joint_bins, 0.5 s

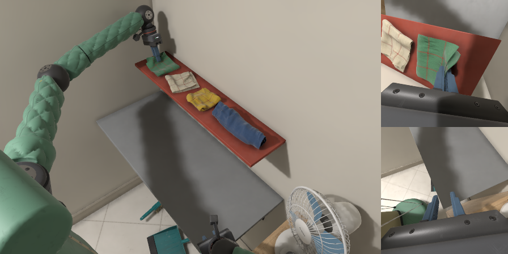R joints 105 42 -130 140 38 -34 -140, 506 -20 174, 22 57 -79, 97 -17 15, 29. L joints 77 69 -62 62 101 -102 -2, 784 780 351, 3 -38 -93, -5 92 -38, 4. Torso joints 748. Base. Camera 208 -330 1164, 39 57 -72, 82 -57 0

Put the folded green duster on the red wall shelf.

128 128 128 128 128 128 128 67 127 128 128 128 128 129 127 0 128 128 128 128
